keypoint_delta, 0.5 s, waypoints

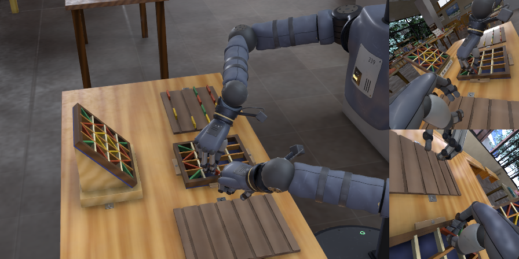R 19 893 1235, -12 99 2, -57 -5 -82, 1, tips 15 37 124, 24 52 126, 7 53 126, -10 42 57, -22 41 51. L 79 836 1058, -6 94 33, 72 27 -64, 24, tips 15 -27 124, 24 -66 125, 6 -66 126, -10 -40 66, -21 -39 60. Base. Camera 929, -2 53 85, 100 3 0

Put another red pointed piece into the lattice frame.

R493503506510501486515502493t502516494i498491496m498491495r500500500l501499500 L500500500497499503503501497t500499500i500500500m500500500r500500500l500500500 B500500500
